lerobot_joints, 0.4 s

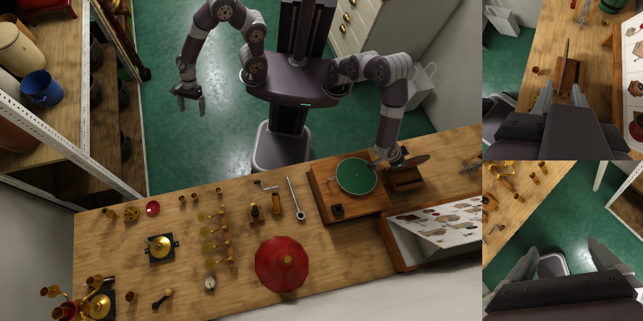R joints 62 0 28 120 50 32 85, 287 -422 232, 43 5 -90, -15 -98 -13, 94. L joints 26 38 -3 117 118 -47 -40, 337 483 207, -27 59 -76, 91 42 1, 37. Torso joints 719. Base. Camera 919 -3 1289, -38 -13 -92, -22 97 -5
{"right_j1.pos": 62.0, "right_j2.pos": -0.2, "right_j3.pos": 28.0, "right_j4.pos": 120.4, "right_j5.pos": 50.0, "right_j6.pos": 31.9, "right_j7.pos": 85.3, "right_grip.pos": 100, "left_j1.pos": 25.9, "left_j2.pos": 37.5, "left_j3.pos": -3.0, "left_j4.pos": 117.3, "left_j5.pos": 118.1, "left_j6.pos": -47.1, "left_j7.pos": -39.6, "left_grip.pos": 39, "t1.pos": 719.5, "forward.pos": 0.0, "left.pos": 0.0, "turn_left.pos": 0.0}

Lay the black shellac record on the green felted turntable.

{"right_j1.pos": 62.0, "right_j2.pos": -0.2, "right_j3.pos": 28.0, "right_j4.pos": 120.3, "right_j5.pos": 50.0, "right_j6.pos": 31.9, "right_j7.pos": 85.3, "right_grip.pos": 100, "left_j1.pos": 30.4, "left_j2.pos": 41.3, "left_j3.pos": -0.8, "left_j4.pos": 115.6, "left_j5.pos": 111.7, "left_j6.pos": -43.1, "left_j7.pos": -35.7, "left_grip.pos": 39, "t1.pos": 719.5, "forward.pos": 0.0, "left.pos": -0.1, "turn_left.pos": 0.0}
